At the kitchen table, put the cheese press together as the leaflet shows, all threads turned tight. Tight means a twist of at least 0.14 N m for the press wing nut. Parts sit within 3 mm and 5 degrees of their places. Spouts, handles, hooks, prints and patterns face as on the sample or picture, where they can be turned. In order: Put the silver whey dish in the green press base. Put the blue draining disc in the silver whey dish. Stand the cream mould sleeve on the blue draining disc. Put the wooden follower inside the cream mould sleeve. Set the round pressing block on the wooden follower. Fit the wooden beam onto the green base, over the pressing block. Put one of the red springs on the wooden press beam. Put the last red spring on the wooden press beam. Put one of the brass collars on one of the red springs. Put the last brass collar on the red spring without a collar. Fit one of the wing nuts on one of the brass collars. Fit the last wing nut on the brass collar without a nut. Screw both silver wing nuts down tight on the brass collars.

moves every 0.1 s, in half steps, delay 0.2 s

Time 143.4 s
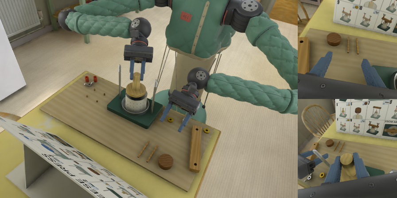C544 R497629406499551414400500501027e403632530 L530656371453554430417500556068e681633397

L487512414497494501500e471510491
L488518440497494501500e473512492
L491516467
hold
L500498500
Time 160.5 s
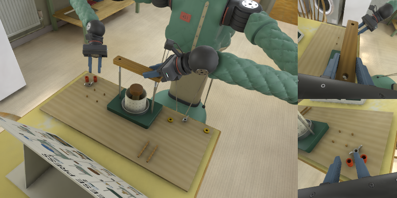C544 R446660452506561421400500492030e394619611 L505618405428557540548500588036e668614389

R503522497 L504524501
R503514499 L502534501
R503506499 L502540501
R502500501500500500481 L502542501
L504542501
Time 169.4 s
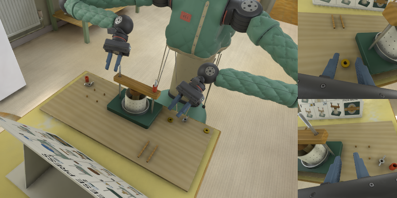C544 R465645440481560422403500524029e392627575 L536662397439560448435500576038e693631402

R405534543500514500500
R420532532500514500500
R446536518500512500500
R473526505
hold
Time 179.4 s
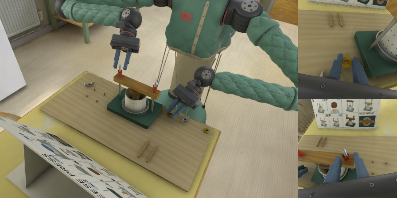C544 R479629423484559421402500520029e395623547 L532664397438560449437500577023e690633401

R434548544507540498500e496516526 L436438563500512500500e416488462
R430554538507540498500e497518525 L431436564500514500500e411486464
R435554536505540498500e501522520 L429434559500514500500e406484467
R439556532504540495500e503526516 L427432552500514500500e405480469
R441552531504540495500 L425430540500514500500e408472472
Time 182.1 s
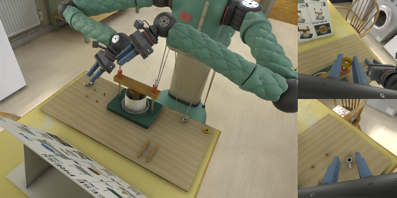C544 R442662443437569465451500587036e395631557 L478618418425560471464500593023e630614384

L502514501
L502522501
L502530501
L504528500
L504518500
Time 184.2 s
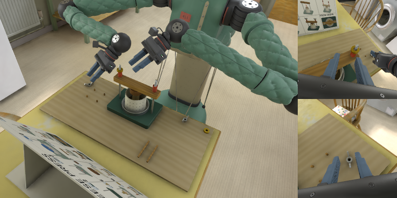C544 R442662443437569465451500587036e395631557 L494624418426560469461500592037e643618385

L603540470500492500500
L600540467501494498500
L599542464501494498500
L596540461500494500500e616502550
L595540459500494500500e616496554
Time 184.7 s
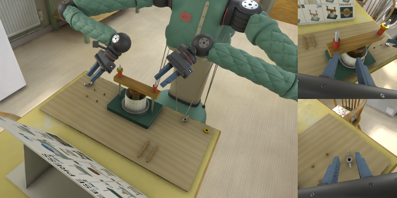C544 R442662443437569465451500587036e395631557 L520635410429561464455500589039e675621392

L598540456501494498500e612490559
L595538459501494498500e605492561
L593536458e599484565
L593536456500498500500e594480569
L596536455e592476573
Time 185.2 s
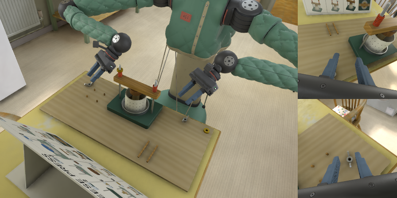C544 R443661443437569465451500587036e395631557 L545646399431561461450500587039e706619408

L593536458500498500500e578478570
L589540461e567476566
L572542467501498498500
L543540476
L518530487
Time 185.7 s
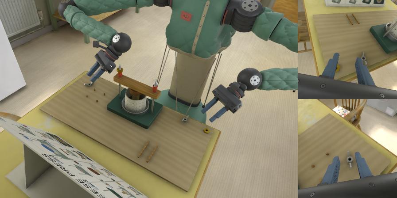C544 R443661443437569465451500587036e395631557 L569656387432561460449500586039e729612427

L506514496
hold
hold
hold
hold
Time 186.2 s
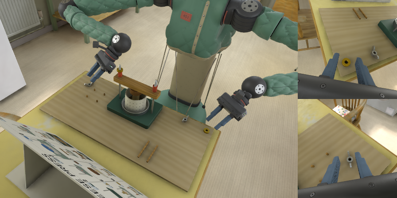C544 R443662443437569465451500587036e395631557 L573662384432561460449500586039e733611432

hold
L496496505
hold
L497496503
hold
hold
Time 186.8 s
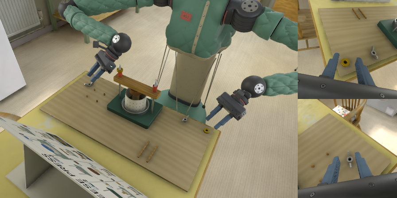C544 R443662443437569465451500587036e395631557 L573662385432561460449500586039e733611431

L494506500
L488518498
L486528497
L489532496
L493528497
L497520501
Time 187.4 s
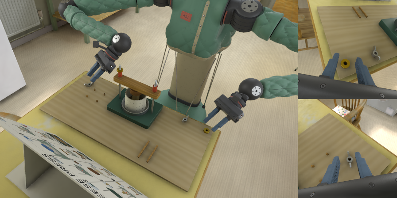C544 R442662443437569465451500587036e395631557 L571665384432561460449500586039e731614429

L499508502
hold
L499498502
L501498503500500500478
hold
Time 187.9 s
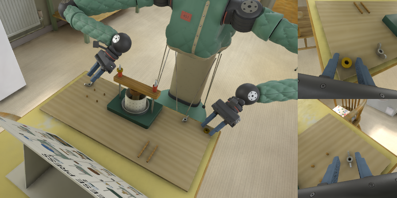C544 R443661443437569465451500587036e395631557 L570670383432561460449500586039e730616428

hold
L499496504
hold
hold
hold
hold
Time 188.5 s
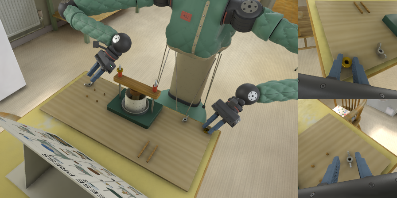C544 R443662443437569465451500587036e395631557 L570671383432561460449500586023e730616428

L497480503500498500500
L490460505
L476438508498496499500e478496474
L459424512498496499500
L442420519500494500500
L428422522500494500500
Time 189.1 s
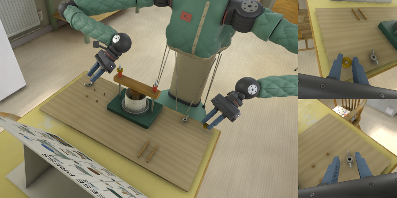C544 R443662443437569465451500587036e395631557 L567662384433561458447500585023e728615427

L423428522500494500500
L421430522500494500500
L421432524499494502500e402508431
L421430524499494502500e401502433
L420430525498494499500e390498433
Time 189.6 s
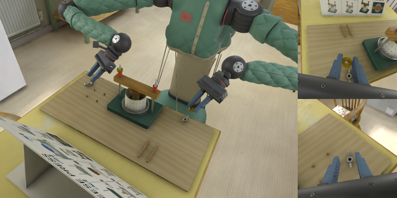C544 R443662443437569465451500587036e395632557 L549644389435562455443500582023e712618412

L423434524498494499500e388494439
L421432524500494500500
L423434522500494500500
L425436523500494500500
L430442523499494502500
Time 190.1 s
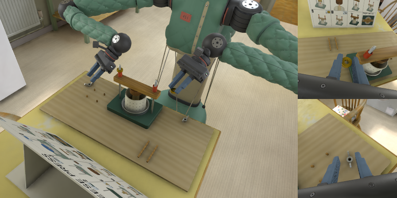C544 R442662443437569465451500587036e395632557 L528627394438562451438500579023e685616396

L444464519499494502500e411488475
L461486513500494500500
L480498507
hold
hold
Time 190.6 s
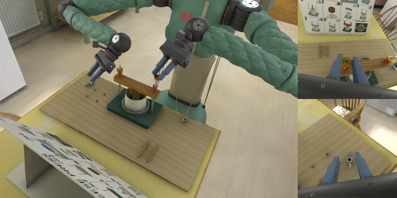C544 R442662443437569465451500587036e395631557 L513618399441562448434500575023e662612388

hold
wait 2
L504498500
L506498500
hold
hold
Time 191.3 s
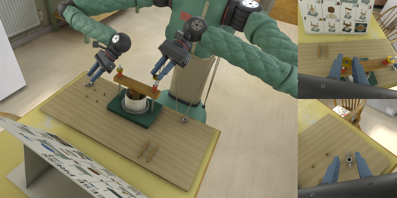C544 R442662443437569465451500587036e395631557 L513618399441562448434500575023e661612387

hold
R496508499 L501502503
R491518496 L501508503
R487530495 L501514503
R491532495 L501516503
R494528498 L501524503
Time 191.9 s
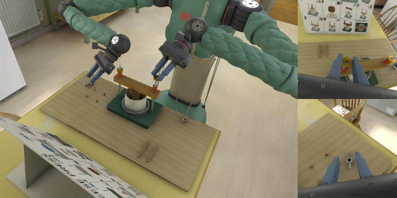C544 R441664442437569465451500587036e395632558 L513619399441562448434500575023e661613388

R498518499 L502528501
R500508500 L502526501
R502504501 L502518501
L502510501
hold
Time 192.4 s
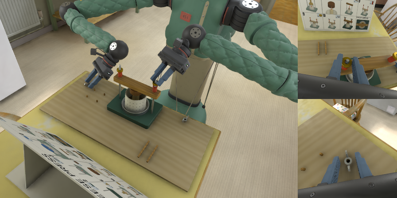C544 R440670441437569465451500587036e395635559 L513625399441562448434500575023e662617388

hold
R501496503500500500474
hold
hold
hold
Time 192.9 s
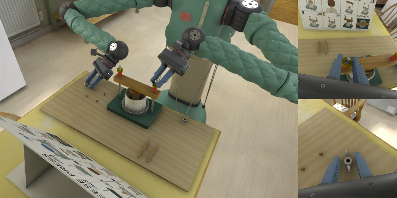C544 R440671441437569465451500587032e395635559 L513627399441562448434500575023e662618388

hold
hold
L502498501500500500512
hold
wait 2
R504488501500498500500 L506490507
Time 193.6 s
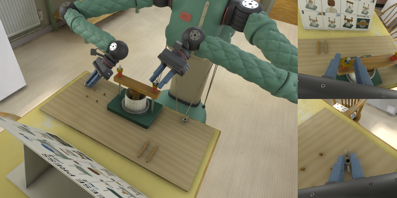C544 R440671441437569465451500587016e395635559 L513627398441562448434500575035e663618388

R504470500500494500500 L514476514e504486500
R513446494500486500500 L532476518500504500500e528484506
R525426486500476500500 L553492518500508500500e562496517
R539418476500470500500 L569520509500512500500e589512529
R548418469500466500500e496464477 L575550498500514500500e609522541
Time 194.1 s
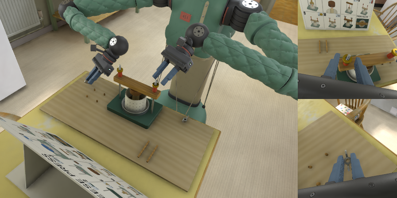C544 R441663440440570461445500584016e395633559 L517624401440562449436500576035e665615389

R553422467500464500500 L576570492500514500500e612524549
R556424465500462500500 L574572490499514502500
R557428468500462500500 L572572491499514502500
R558426466500462500500 L574574491500514500500
R558428466500464500500 L569574492500512500500
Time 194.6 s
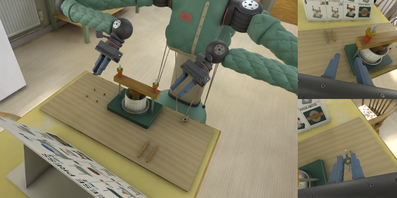C544 R454644432455570444422500563016e394623555 L536639400434561457445500584035e692619399

R556426465498464499500e504470467 L563576492500512500500
R555428467498464499500 L546570492500510500500
R555428467498462499500 L524556494500508500500
R550440470500464500500 L505536498500506500500
R547452473500464500500
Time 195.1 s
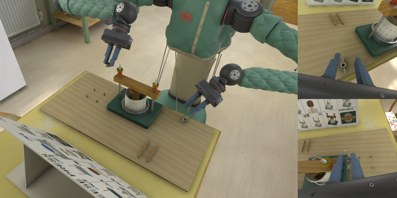C544 R469625423475570433406500534016e394615547 L551658397429561464454500589035e715620415

R535474481498470499500
R521496491498478499500
R510510497498486499500
R504514501
R501512503500498500500e499504502 L499498502
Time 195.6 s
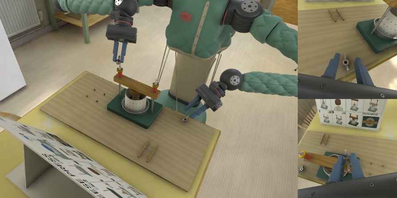C544 R478619417494569428400500509016e395612542 L552661397429561465456500590035e716622416

Le494496493
hold
hold
hold
hold
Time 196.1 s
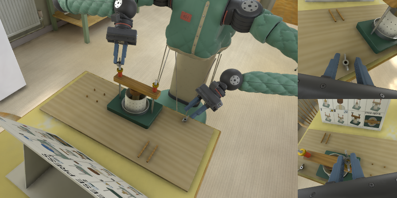C544 R478620417495569428400500507016e395613543 L552661397429561465456500590035e716620416

hold
L497496503
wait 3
R499498504 L494506500
R501494503 L488518498
R503492503 L486530497501500498500
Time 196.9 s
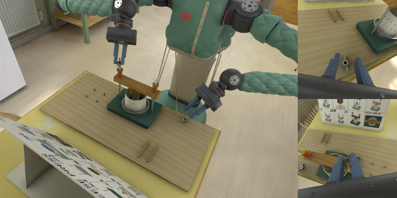C544 R479620417495569428400500507016e395613543 L551661397429561465456500590035e716621416

R505492504 L488532498
R505500504 L494528500
R501508503 L497518501
R499514502 L499510502
R499516504 L499504502498500499475
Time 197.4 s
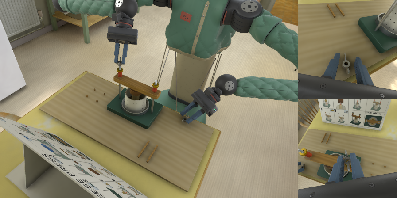C544 R479620417495569428400500507016e395613542 L548669395429562466456500590035e713625414

R499516504
R499512502501502498500
R499504502501516498500
R499500502500530500500
R499500502500536500500 L499496502500500500493
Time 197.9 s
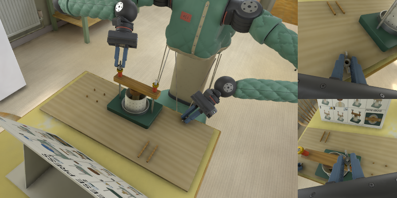C544 R479624417495569428400500507016e395615543 L548670395429562465456500590016e713626414

R499500502498536499500
R499500502499522497500
R499500502501510498500
R499500502501502498500
hold
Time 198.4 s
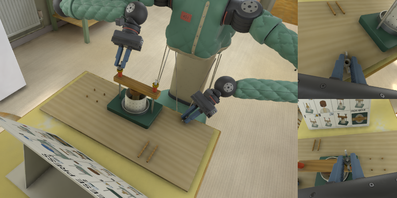C544 R479624417476569432406500533016e398615534 L548670395429562465456500590016e713626414

hold
hold
R501500503 L501498503
hold
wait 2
L497478501
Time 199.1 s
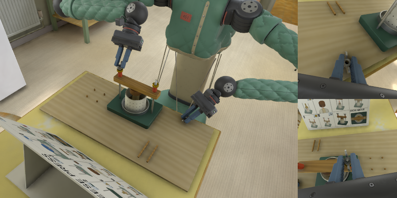C544 R479624417475569432406500534016e399615533 L549670395429562465456500590016e713626414

L491454501500498500500
L476430502500496500500e471486474
L458414499500494500500e451488460
L443406498500494500500e431488451
L437408502500494500500e422488447
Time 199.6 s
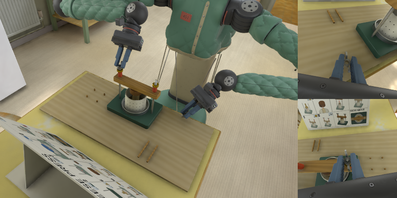C544 R479624417475569432406500534016e399615533 L545660395430561464454500589016e711624412

L436406506500494500500
L437402508500492500500
L440402512500492500500
L440406512498494499500e408472455
L438410511497494501500e407466459
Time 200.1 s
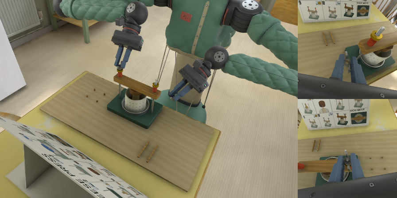C544 R479624417475569432406500534016e399615533 L530636395432562460449500586016e692619400

L436420510499494502500
L448450508500494500500
L462482505500494500500
R501500503 L482502504
L495510502
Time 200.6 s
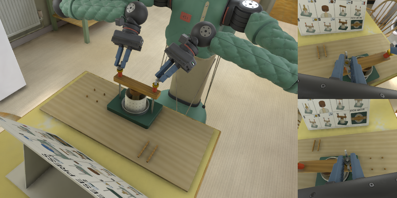C544 R479624417476569432406500534016e399615533 L515619397435562456444500583016e670612390

hold
hold
L499498504
L498494506
L495492507
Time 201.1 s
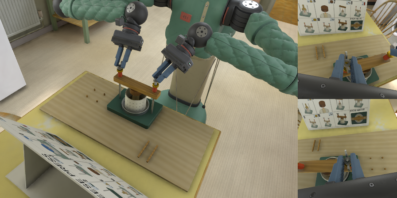C544 R479624417476569432406500534016e399615533 L513620397435561455444500583016e667613389

L495494507
L498502506
L499510504
L501514503
L499516502
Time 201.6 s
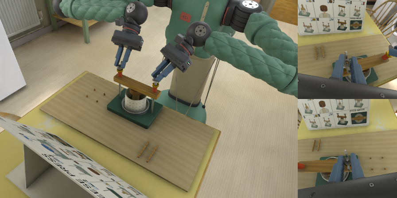C544 R479624417476569432406500534016e399615533 L512620398435562455444500583016e666613389

L499514502
L499510502498502499500
L499504502499516497500e513500505
L499502504501530498500
L499502504500538500500
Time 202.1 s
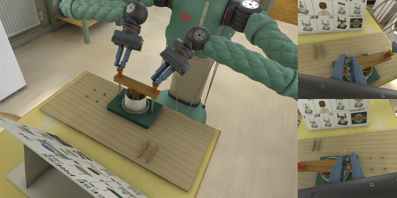C544 R479624417476569432406500534016e399615533 L512624399434561456445501583016e666616389

L500502504500536500500
L501502503498522499500
hold
hold
R499500502500500500531 L499502502501500498532
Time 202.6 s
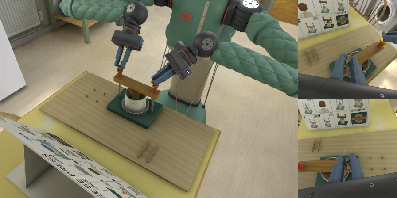C544 R479624417476569432406500534016e399615533 L512624399425561475468500595016e674615391

hold
hold
hold
hold
hold
R501494503 L502494501
